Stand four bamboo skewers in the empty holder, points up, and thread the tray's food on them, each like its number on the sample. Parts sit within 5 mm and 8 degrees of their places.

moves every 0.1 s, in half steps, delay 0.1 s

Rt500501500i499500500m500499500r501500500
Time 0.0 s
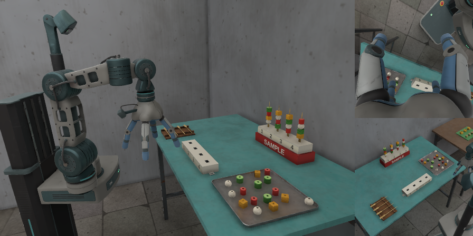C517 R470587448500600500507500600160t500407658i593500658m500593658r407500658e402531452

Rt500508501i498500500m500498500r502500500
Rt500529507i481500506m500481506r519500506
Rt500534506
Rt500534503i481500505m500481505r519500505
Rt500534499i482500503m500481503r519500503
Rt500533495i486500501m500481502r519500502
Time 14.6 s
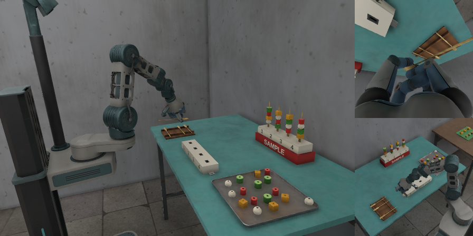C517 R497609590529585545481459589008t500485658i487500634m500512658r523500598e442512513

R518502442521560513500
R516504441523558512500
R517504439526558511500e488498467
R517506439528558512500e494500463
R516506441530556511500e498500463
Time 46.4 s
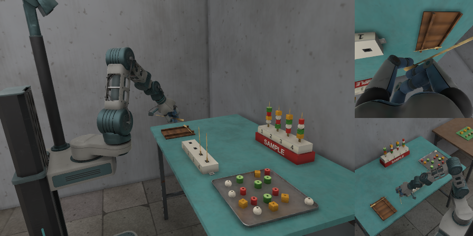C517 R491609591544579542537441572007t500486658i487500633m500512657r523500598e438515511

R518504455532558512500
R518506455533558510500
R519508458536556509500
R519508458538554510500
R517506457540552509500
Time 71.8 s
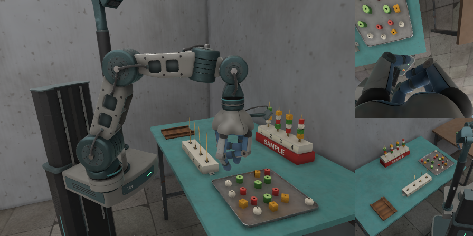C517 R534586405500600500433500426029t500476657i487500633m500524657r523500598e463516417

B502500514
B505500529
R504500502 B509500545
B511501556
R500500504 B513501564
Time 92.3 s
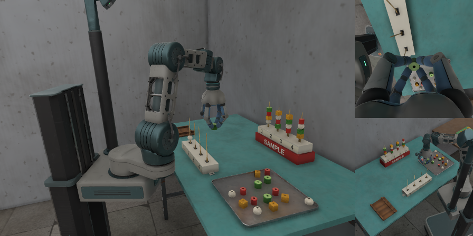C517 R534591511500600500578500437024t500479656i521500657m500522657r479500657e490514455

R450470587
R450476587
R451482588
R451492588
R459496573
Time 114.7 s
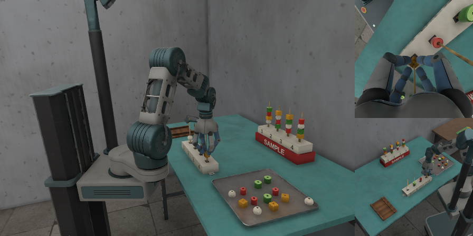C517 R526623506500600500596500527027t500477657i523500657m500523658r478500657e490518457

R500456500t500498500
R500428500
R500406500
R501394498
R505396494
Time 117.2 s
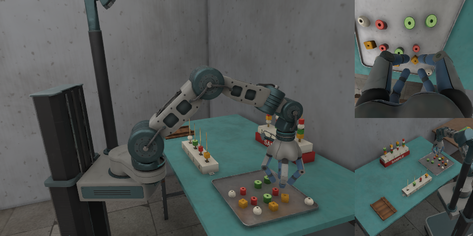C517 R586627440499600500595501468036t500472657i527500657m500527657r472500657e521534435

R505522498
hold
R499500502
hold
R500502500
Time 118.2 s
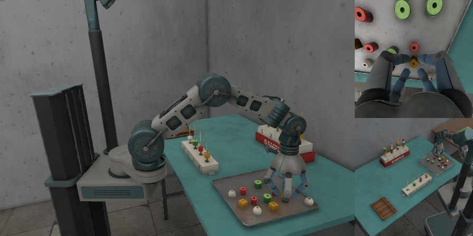C517 R588638438500600500594500466036t500472657i527500657m500527657r472500657e524539434

R500506500
hold
hold
Rt500504500i496500500m500495500r505500500
hold
Rt500504500i496500500m500495500r505500500
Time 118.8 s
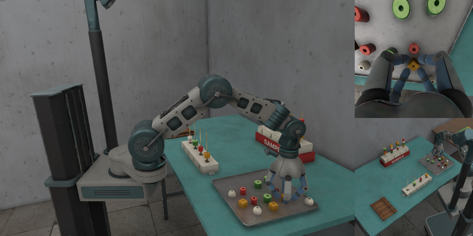C517 R588640438500600500594500466033t500474657i526500657m500526658r474500657e525540434

Rt500504500i496500500m500495500r505500500
Rt500504500i496500500m500496500r504500500
Rt500500501i499500500m500499500r501500500
Rt500503499i495500498m500494498r506500498
Rt500505497i491500496m500490495r509500495
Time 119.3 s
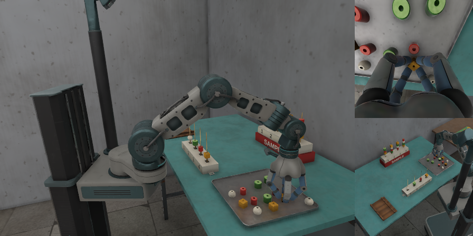C517 R588640438500600500594500466023t500478658i521500657m500521658r479500658e525540434

R500488500t500506497m500491496r509500496
R500466500
R494440508i493500497
R486422524500498500500e466468505
R471422548500496500500e459462515
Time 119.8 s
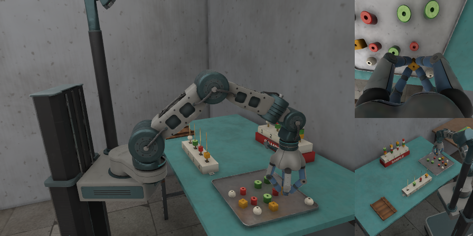C517 R588633438501600500594499466020t500480656i519500656m500519657r482500656e523537435

R455440571500492500500
R446460589501488503500
R444466593501486503500
R443466590500486500500
R443466592500486500500
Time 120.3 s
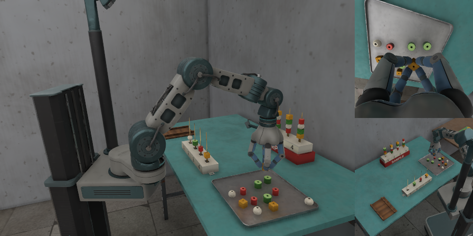C517 R575617459501600500597499475019t500480656i519500656m500518657r482500656e511526441

R443466592501484503500
R444466593501484503500
R444466593499486502500
R443466592500486500500
R443466590500486500500
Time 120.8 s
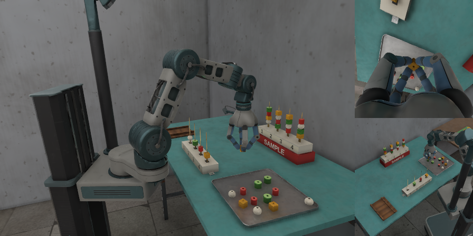C517 R559608484501600500599499488019t500480656i519500656m500518657r482500656e501520449

R443466590502484501500
R444466593501484503500
R444468593499486502500
R444466593500486500500e490504533
R443466592500484500500
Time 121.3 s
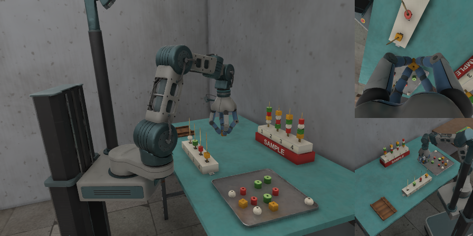C517 R546600506501600500600499501019t500480656i519500656m500518657r482500656e496516457

R442466589501484503500
R444468593501486503500
R444468593500486500500
R443470592500486500500
R443472592500486500500
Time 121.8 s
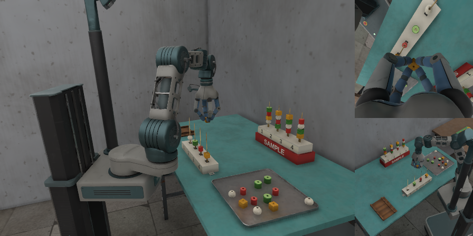C517 R528590533500600500599500516019t500480656i519500656m500518657r482500656e494517468

R444476593500484500500
R442480594502486501500
R443486592502490501500
R452490579500494500500
R464496558t500503499i493500497
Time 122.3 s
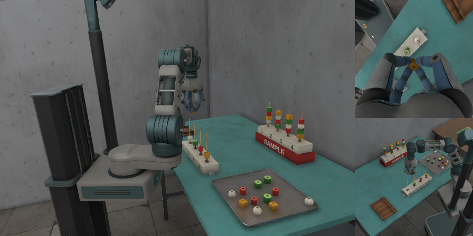C517 R513585557500600500596500527019t500480656i519500656m500518657r482500656e494520486

R478498534
R491500513
hold
hold
hold
hold
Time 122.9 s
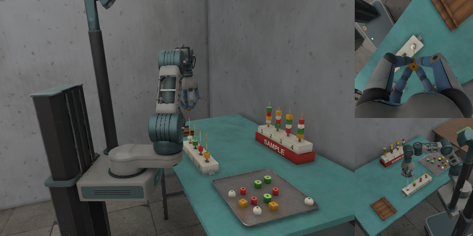C517 R509584563500600500596500527019t500480657i519500656m500518657r482500656e493521494

hold
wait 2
R500516500
R502532501
R502540501
R501540498
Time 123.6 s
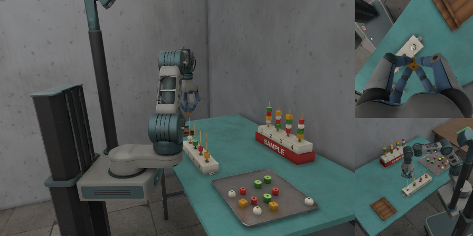C517 R509588564500600500596500527019t500480657i519500656m500518657r482500656e493522494

R501542498
R500546500
R500562500
R500576500e504522504
R501580498
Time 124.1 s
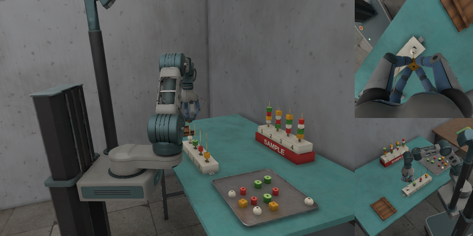C517 R509603563500600499596500527019t500480657i519500656m500518657r482500656e494524495

R499574497
R500558500r505500498
R500540500
R500520500
hold
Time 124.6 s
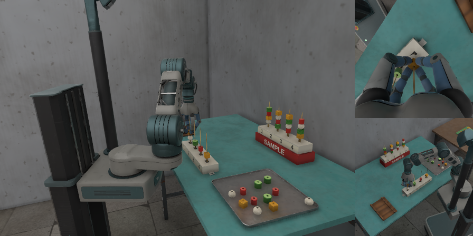C517 R509619563500600499596500527019t500480657i519500656m500518657r482500657e494529498

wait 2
Rt500502499i497500498m500496498r503500498
R500502500t500501500i501500500m500499500r501500500
Rt500498500i502500500m500502500r498500500
R501502498t500495500i504500500m500505500r496500500
R501502498t500493500i506500500m500508500r493500500
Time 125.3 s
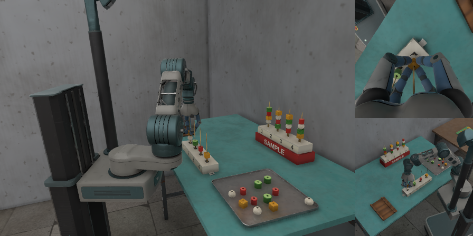C517 R509619563500600500596500527022t500479657i521500657m500520657r480500657e494529498

R500498500r493500500
R500480500i504500501
R500454500
R500424500r499500501
R501402498
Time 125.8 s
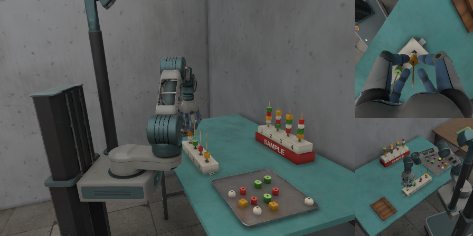C517 R510613563500600500596500527035t500473657i527500657m500527657r473500657e494528496

R504394488
R510400471
R523432440500502500500
R535466412500506500500
R541488395499512502500
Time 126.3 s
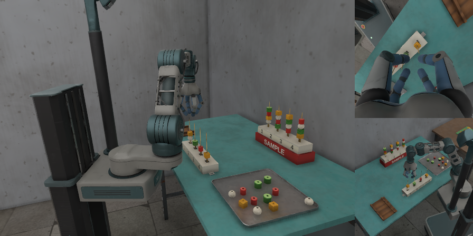C517 R513590555500600501596500526036t500473657i527500657m500527657r473500658e493520487

R541496393499516502500
R540500395498520499500
R540500395498520499500
R541500395499520502500
R542500394499520502500
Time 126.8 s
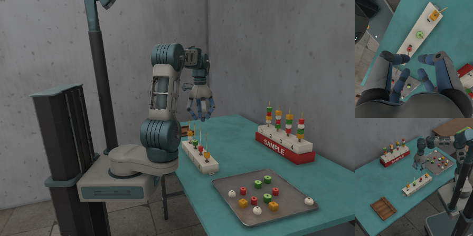C517 R524589526500600501599500511036t500473657i527500657m500527657r473500658e491515465

R541500395498518499500
R541502395498518499500
R541510395499520502500
R540518395499520502500
R538528398498520499500
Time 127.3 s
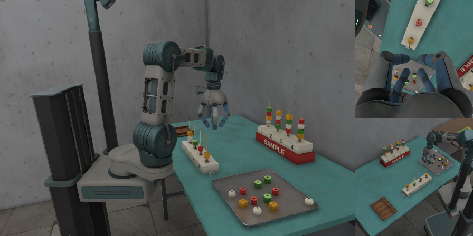C517 R535591498499600501600501493036t500473657i527500657m500527657r473500658e486513449

R538538403498520499500
R538548407498518499500
R536558411500518500500e508514475
R533566416500520500500e515518479
R529572420499520497500e521514486
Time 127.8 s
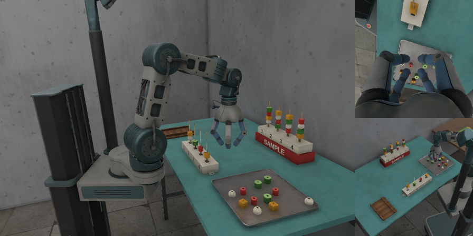C517 R545603473499600500597501475036t500473657i527500657m500527657r473500658e486514440

R531578426499518497500
R527578429500518500500
R523580436500514500500
R520580452499510497500
R513566471
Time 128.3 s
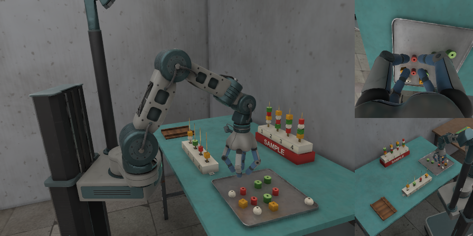C517 R553624455499600500592501461036t500473657i527500657m500527657r473500658e494519437

R505548485
R500526496500500500500
hold
hold
hold
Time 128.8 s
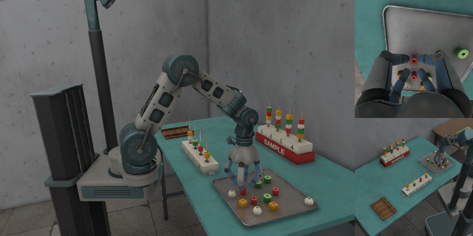C517 R554633452500600500591500459036t500473657i527500657m500527657r473500658e500523437

R502516501
R502530501
R502534501501500498500
R500528500
R500516500
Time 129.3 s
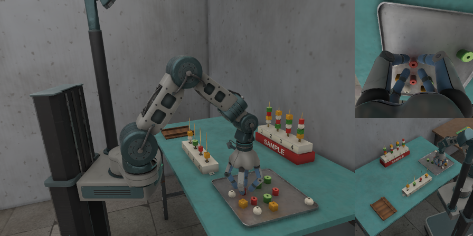C517 R554639452500600500591500459036t500473657i527500657m500527657r473500658e502524438

hold
R500500500
hold
Rt500504500i495500500m500496500r506500499
hold
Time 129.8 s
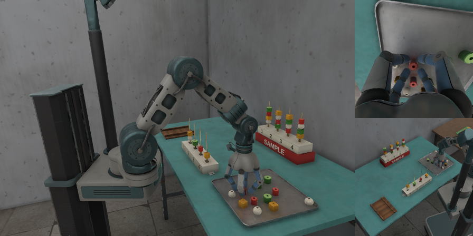C517 R554640452501600500591500459036t500473657i527500657m500527657r473500658e503525438

Ri495500500r505500500
Rt500504500i495500500m500496500r504500500
Rm500496500r503500500
Rt500504500m500496500
Rt500501500i497500499m500498499r503500499
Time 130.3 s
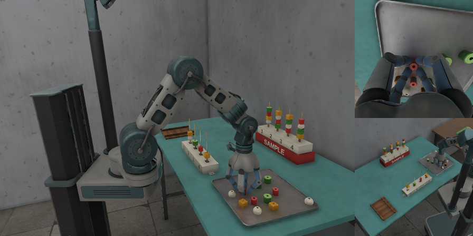C517 R554640452501600500591500459023t500479657i520500658m500521657r479500657e503525438

Rt500503498i493500496m500494497r508500496
R500496500t500504498i491500496m500493497r509500496
R500480500i491500496m500493497r509500496
R499458502
R496430512
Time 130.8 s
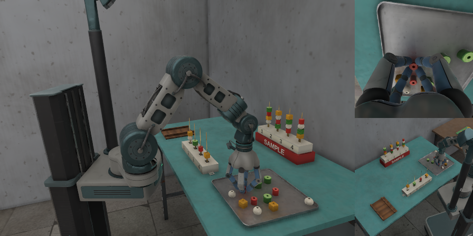C517 R554637452501600500591500459019t500481656i518500657m500518656r482500656e502524438

R489414526r508500497
R480416548
R472428569499500502500
R467436580
R464438585
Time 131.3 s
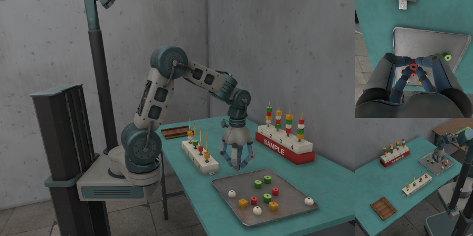C517 R549617463501600500591499459019t500481656i518500657m500518656r482500657e492517438

R465438583
R467440584
R467440584
R467440584
R464444585
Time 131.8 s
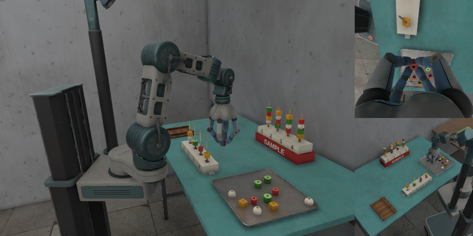C517 R540600486501600500591499459019t500481656i518500657m500518656r482500657e486513443

R464450589
R463456591e509506531
R460462592e510510538
R460468594
R460474596
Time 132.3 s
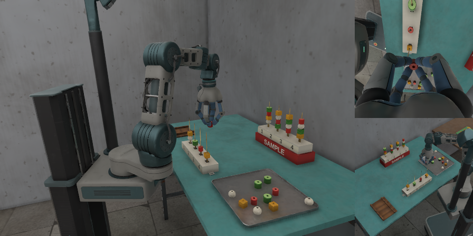C517 R529588509500600500591500459019t500481656i518500657m500518656r482500657e486513451

R460482601
R460490598
R459494596
R463498591
R470500572
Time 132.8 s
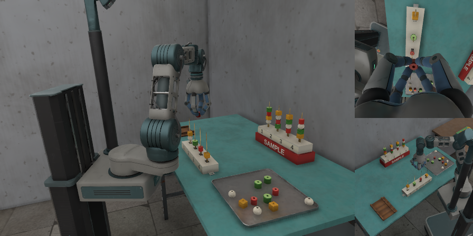C517 R518584535500600500591500459019t500481656i518500657m500518656r482500657e490515467

R480500548
R489500521
hold
hold
hold
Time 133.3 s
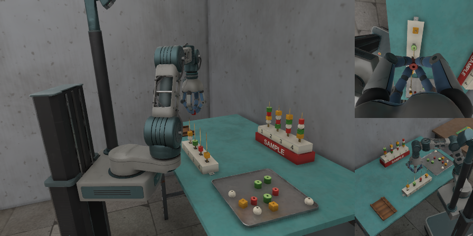C517 R515584544500600500591500459019t500481656i518500657m500518656r482500657e492517476

hold
hold
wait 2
R503516499
R503532499
R501540498
